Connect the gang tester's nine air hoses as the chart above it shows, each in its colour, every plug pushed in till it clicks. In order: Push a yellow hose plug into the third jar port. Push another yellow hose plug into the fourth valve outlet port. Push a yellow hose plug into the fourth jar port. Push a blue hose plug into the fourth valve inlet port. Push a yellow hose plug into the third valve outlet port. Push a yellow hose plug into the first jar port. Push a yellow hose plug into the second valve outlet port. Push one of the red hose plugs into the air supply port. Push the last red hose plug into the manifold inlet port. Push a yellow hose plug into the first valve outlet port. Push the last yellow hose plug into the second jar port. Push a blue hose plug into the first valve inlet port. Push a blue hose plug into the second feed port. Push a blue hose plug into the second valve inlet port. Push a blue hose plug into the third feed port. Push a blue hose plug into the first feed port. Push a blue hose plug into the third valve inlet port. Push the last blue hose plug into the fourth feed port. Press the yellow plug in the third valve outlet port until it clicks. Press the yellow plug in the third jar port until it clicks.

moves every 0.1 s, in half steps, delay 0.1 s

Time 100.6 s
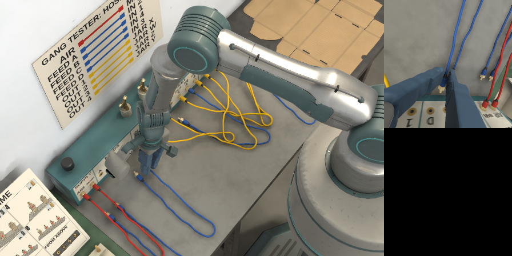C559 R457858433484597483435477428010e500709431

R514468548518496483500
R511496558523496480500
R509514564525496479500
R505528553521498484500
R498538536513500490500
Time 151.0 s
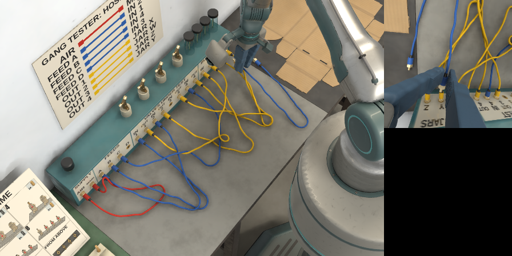C559 R527852515488599490425484436010e554703485

R423496427507490492500
R424496428508492493500
R422496429508492493500
R421496430508490493500
R421496428508490493500
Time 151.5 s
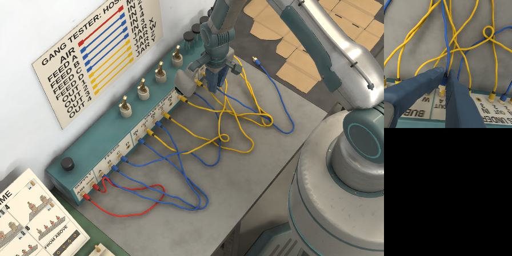C559 R505852496497600496429495429010e534699471

R423498427508492493500
R425508435508492493500
R431520448506492494500
R451532471503496498500
R472538491
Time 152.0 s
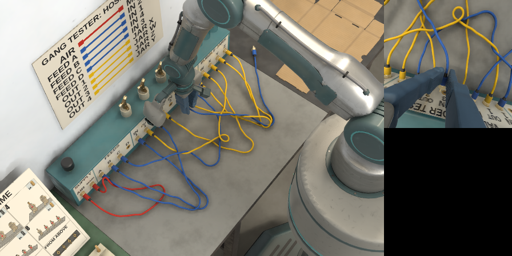C559 R484856480504600504435505424010e514705454

R488524500
R498506501
hold
hold
R499500503502500499500
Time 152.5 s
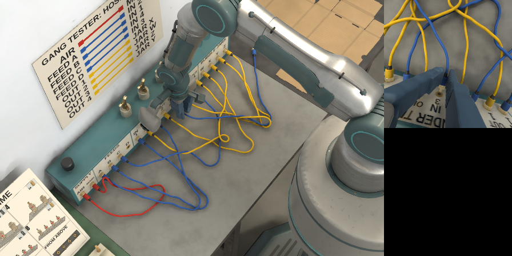C559 R483859480503600504435505424010e513708454

R497500506
R492500507
R491498508
R490498510
R490496510
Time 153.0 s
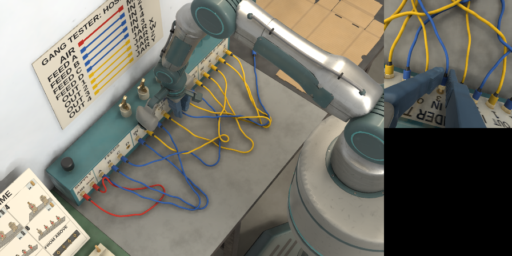C559 R481860482504600504435506424010e512710454

R486496512
R485498513
hold
R492498509
hold
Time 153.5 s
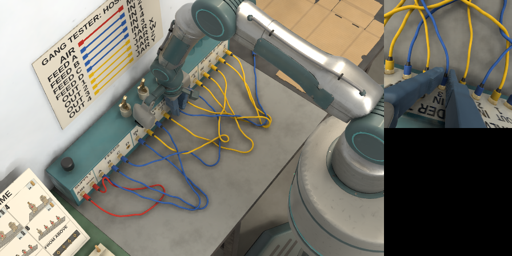C559 R479860483504600504435506424009e512711454

hold
R497498502
R499498498501500502514
R501498497501500502506
hold
hold
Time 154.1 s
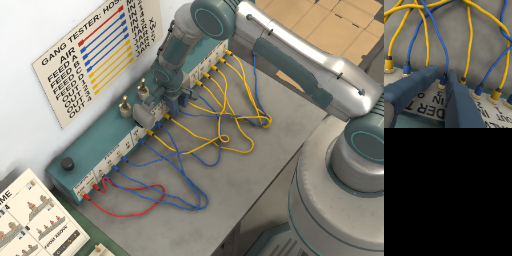C559 R478860483504600504435505424016e512711454

R503492498
R506470499
R516452504498502501500
R545460525495510503500
R573482546493518504503
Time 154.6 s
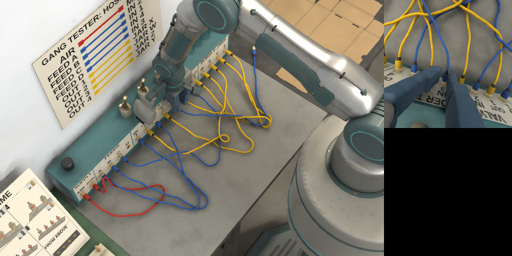C559 R481854484503600504434504425016e514706454

R586496561492522507500
R585498564493522508504
R586498561493522508500
R585498559495524507500
R586498561495524507500
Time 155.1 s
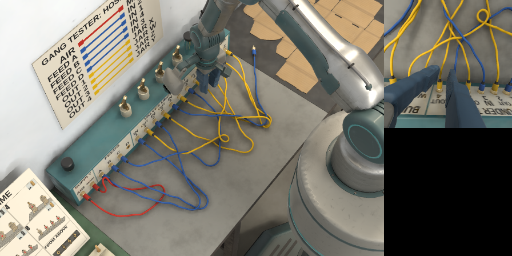C559 R503853501495600497420494440020e530702469

R586500561495522507503
R583500560495522507500
R582500559495522507500
R582500559498522508500
R582500559498522508500
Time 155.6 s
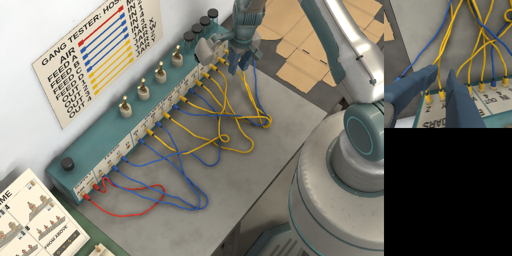C559 R526853518486599493410485459023e550703483

R583498560498522508500
R580496558498522508503
R566498547500518507500
R549498532500512504500
R525498516499506503500
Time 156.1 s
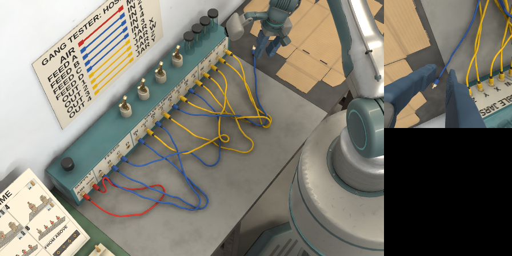C559 R547854533477597494406477477026e570707491

R508498502500502500500
hold
hold
hold
hold
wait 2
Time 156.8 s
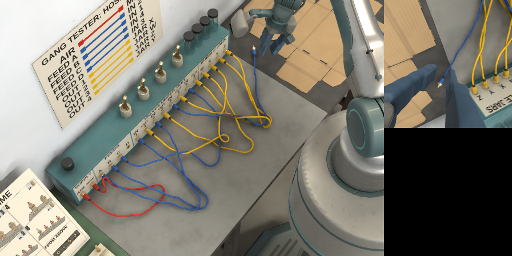C559 R549854535477597495405476479026e573708492

R497496495
hold
hold
hold
R492500509499508503503
R480502521500518504494
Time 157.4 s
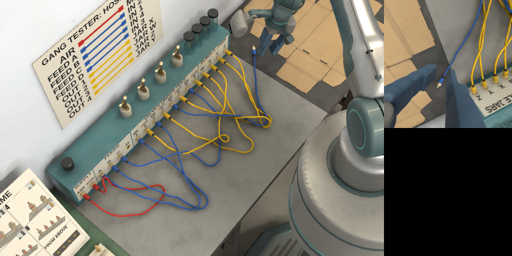C559 R548854534477597495405476479026e573708492

R471506533500526504500
R467510540500528504492
R475534528500522504500
R486558515502514503500
R496560505
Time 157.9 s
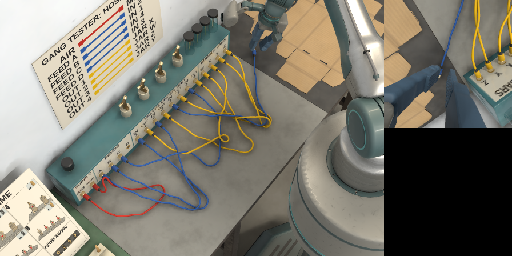C559 R541858543473596499404473499018e570716493

R500548500
R501530497
R500516496
R499504498
hold
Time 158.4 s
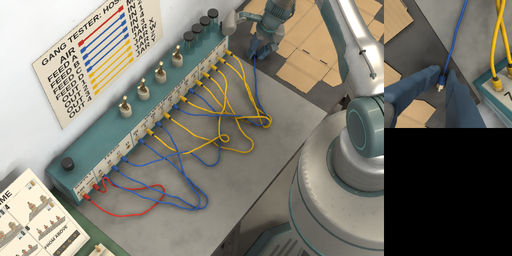C559 R541870544472596500404472501018e570726494

hold
R499502498501500502482
hold
hold
hold
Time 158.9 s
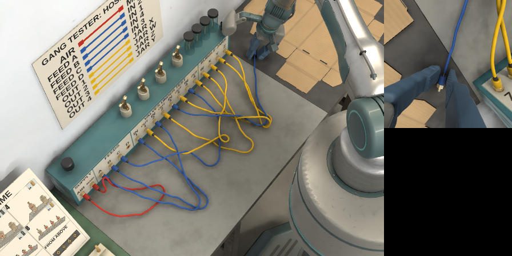C559 R541870544472596501404472501017e570727494

R498502497500500500500
hold
hold
R500502496
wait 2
R503476494
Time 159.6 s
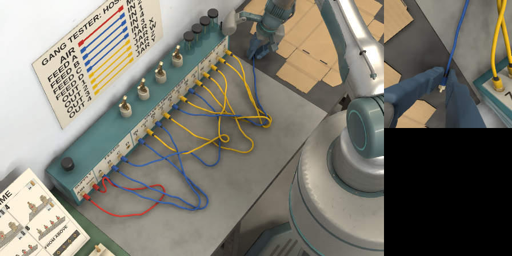C559 R541870544472596500404472501010e570727495

R506448487
R512420477500498500500
R511412459499496498500
R486432439500490496500
R454464420499482494500
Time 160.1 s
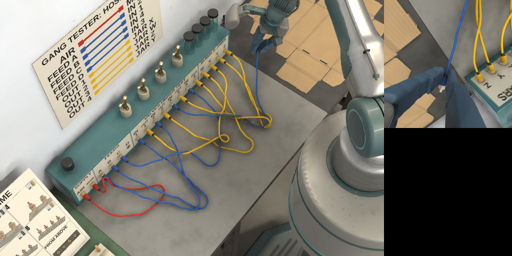C559 R543856540472596501404472500010e571711492

R434488413498480492500
R430494415499480491500
R432496414500480493500
R434498413500480493500
R432498414501480495500
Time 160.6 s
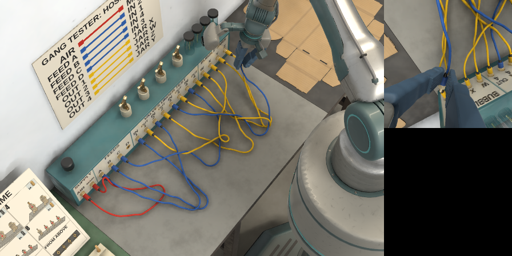C559 R527852518480598497404479483010e555701484

R430496415501480495500
R433496416500480493500
R433498416500480493500
R431498417503480494500
R433498416503480494500
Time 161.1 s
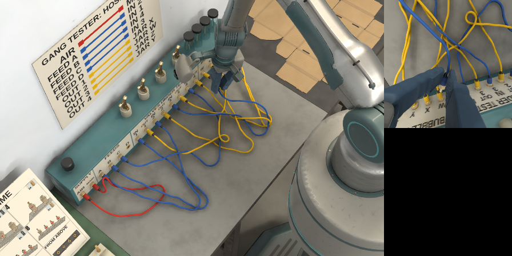C559 R506852493488599495408487463010e532698469

R434498418503480494500
R432498419501480495500
R432498419502480496500
R432498419504480495500
R434498418503482494500
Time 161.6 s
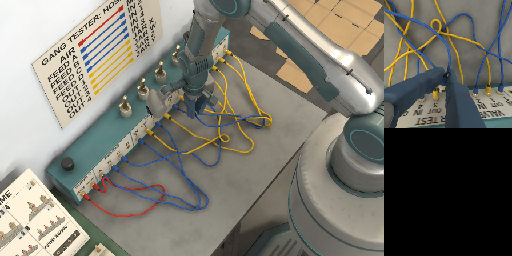C559 R489852473494600497415493447010e518698455

R437498419503482494500
R435498420504480495500
R434498418504480495500
R432498419504480495500
R432500426504482495500
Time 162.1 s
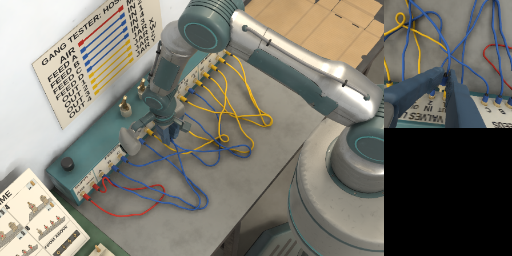C559 R471852451501600501426501432010e505700435

R433514451503484498500
R437530479502488499500
R452534505
R466530517
R486516515
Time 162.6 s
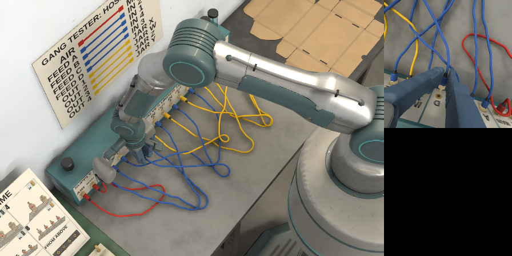C559 R453858441505600504436506424010e497711424

R499502505
hold
hold
hold
R503498501
R504498502
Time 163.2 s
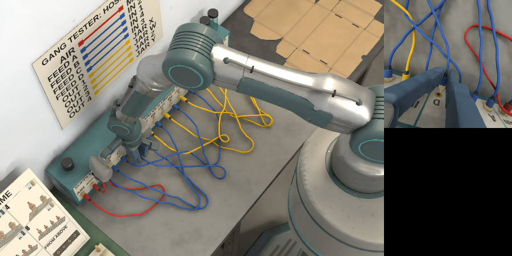C559 R451860442504600504435505424010e497714425

R505498504
hold
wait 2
R501496502
R498494504
R494494506
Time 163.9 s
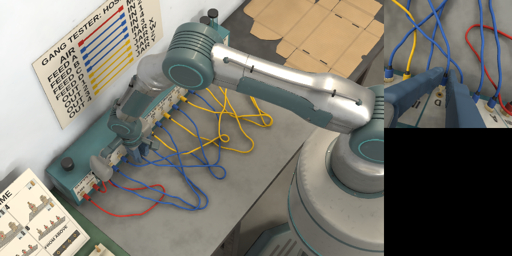C559 R451860443504600504435505424010e497714425

R492496509
R490498510
R490496510
R489496513
R486496515
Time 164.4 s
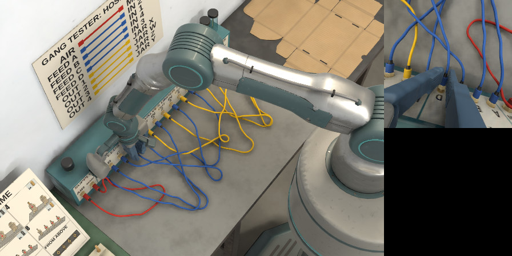C559 R449860445504600504435506424010e497716426

hold
R492496509
hold
hold
R498496501
R501496497501500502515
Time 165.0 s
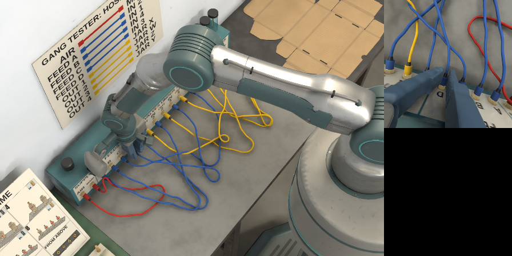C559 R447860446504600504436506424010e497717427

R502496496501500502506
hold
hold
hold
hold
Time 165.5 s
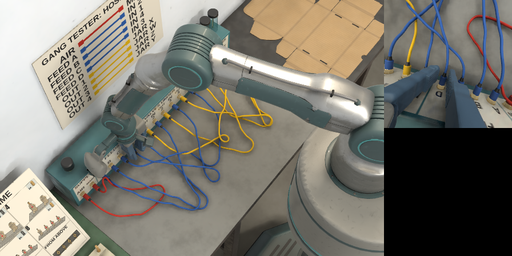C559 R447860446504600504435506424016e497716426

R503492501
R504474500
R511456503
R532460528500500500504
R553476555500500500503
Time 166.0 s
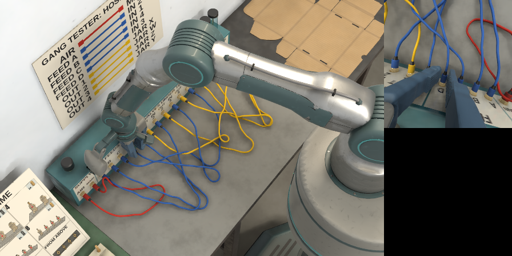C559 R448855446503600504435505424016e498712426

R564490571
R566496575
R565498573
R563498572500500500503
R565498573
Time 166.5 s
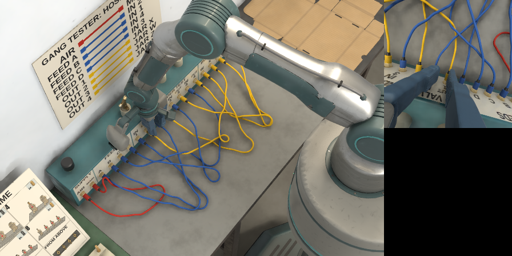C559 R464853464503600504435505424019e505705439

R566498575502500499500
R565500573
R562502568
R551500556
R537498541
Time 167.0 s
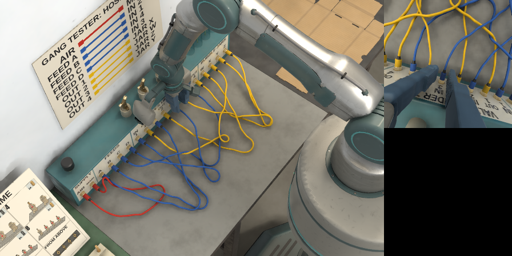C559 R482853485503600504436505424022e516704456

R518498520502500499505
hold
R501498497
R502498499500500500497
hold
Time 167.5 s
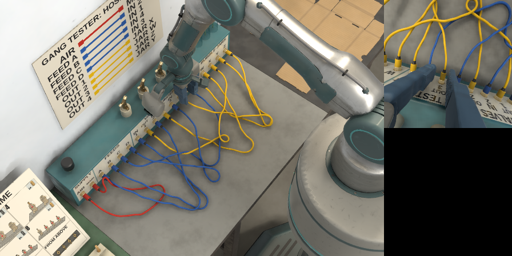C559 R485853489503600504436506424027e518704458

hold
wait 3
R501496497
R500496496
hold
hold
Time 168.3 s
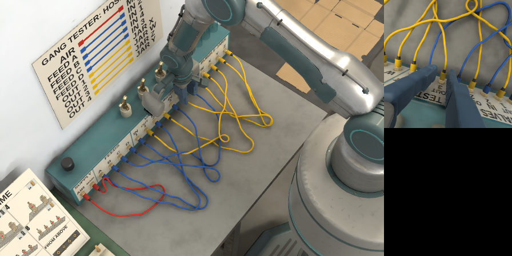C559 R485853489503600504436505424024e518704458

hold
R499514503502496503494
R499530505506492506500
R500538504
R502532503501498502495
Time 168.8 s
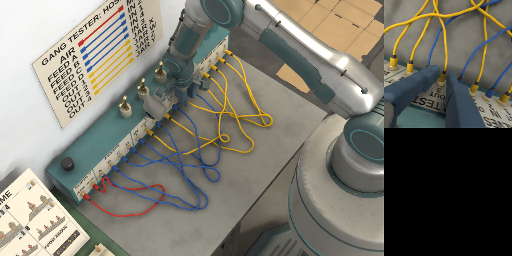C559 R485858490501600506438506422018e517707458

R504518502
R504504502
R503498501501500502500
hold
hold
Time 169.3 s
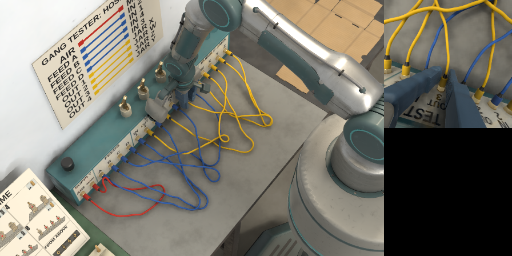C559 R485862491500600507439505421015e517711460

R502496499500500500485
hold
hold
hold
hold
hold
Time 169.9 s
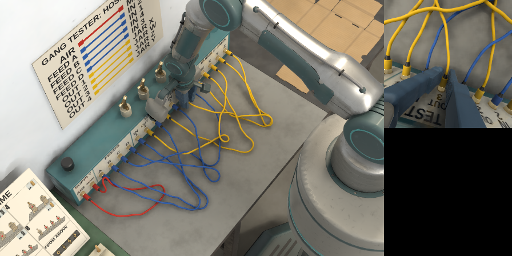C559 R485861491500600506438505421012e517711460

hold
hold
R501498497
hold
R497498502
R491498505
R491498508
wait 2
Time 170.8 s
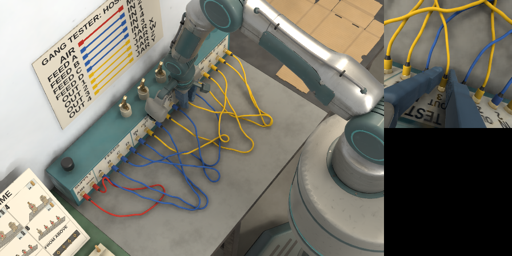C559 R485861491501600506438505421012e517712460

R495498503
R498498501
R499498498
R501498497
hold
hold
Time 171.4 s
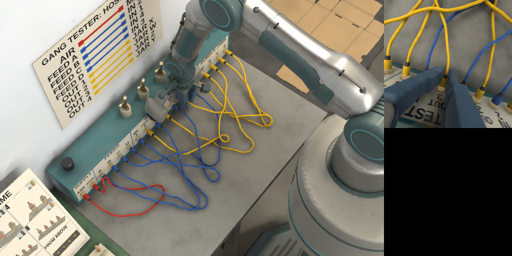C559 R485861491500600507438505422012e517711460

R498498501499502498500
R495498503497504495500
R492498507498504497500
R487500510
hold
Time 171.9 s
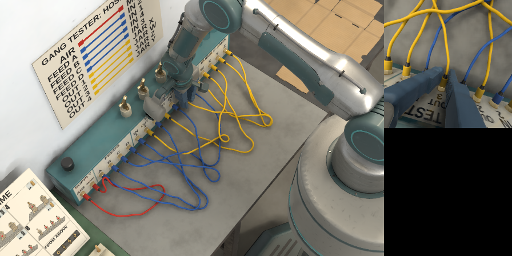C559 R485861491503600505436506423011e516712460

hold
R494500506
R498500501499500503515
R500500500498500501506
hold
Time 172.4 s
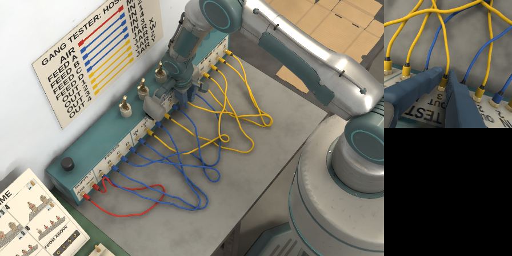C559 R485861491503600504436505423013e516712460

hold
hold
hold
R502492496
R502472496
